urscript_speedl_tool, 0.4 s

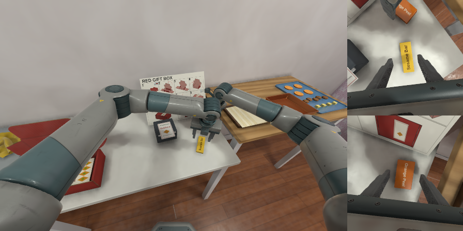R 210 591 576, -10 97 21, 90 0 43, 85. L 150 560 416, 6 97 23, 96 1 -27, 70. Base. Head 0 43. Camera 1436, 0 69 72, 100 0 0

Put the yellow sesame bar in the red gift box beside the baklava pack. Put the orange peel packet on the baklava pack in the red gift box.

speedl(in_tool([0.000, 0.000, 0.000, 0.00, 0.00, 0.00]), a=5) # right
rq_move(86) # right
speedl(in_tool([-0.010, 0.003, 0.047, 0.00, 0.00, 0.00]), a=5) # left
rq_move(116) # left
set_base([0.000, 0.000, 0.000])
set_head([0.00, 0.00])
